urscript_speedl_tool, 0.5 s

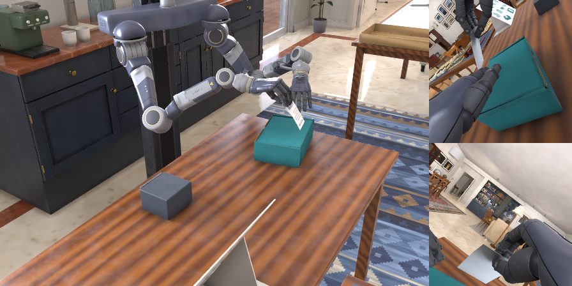R 244 637 1471, 64 72 -25, 68 -69 -26, 0, tips 15 44 123, 20 55 124, 5 56 123, -12 52 121, -28 55 110. L 304 744 1634, -4 97 -24, 15 24 96, 30, tips 55 -104 75, 27 -144 97, 4 -154 102, -18 -145 97, -39 -120 89. Base. Camera 1596, -1 48 88, 100 3 0

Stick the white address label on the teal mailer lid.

speedl(in_tool([0.004, 0.002, 0.002, -0.01, 0.00, -0.01]), a=5) # right
rq_move(255) # right
set_thumb([0.000, 0.000, 0.000]) # right
set_index([0.000, 0.000, 0.000]) # right
set_middle([0.000, 0.000, 0.000]) # right
set_ring([0.000, 0.000, 0.000]) # right
set_little([0.000, 0.000, 0.000]) # right
speedl(in_tool([0.000, 0.000, 0.000, 0.00, 0.00, 0.00]), a=5) # left
rq_move(177) # left
set_thumb([0.000, 0.000, 0.000]) # left
set_index([0.000, 0.000, 0.000]) # left
set_middle([0.000, 0.000, 0.000]) # left
set_ring([0.000, 0.000, 0.000]) # left
set_little([0.000, 0.000, 0.000]) # left
set_base([0.000, 0.000, 0.000])
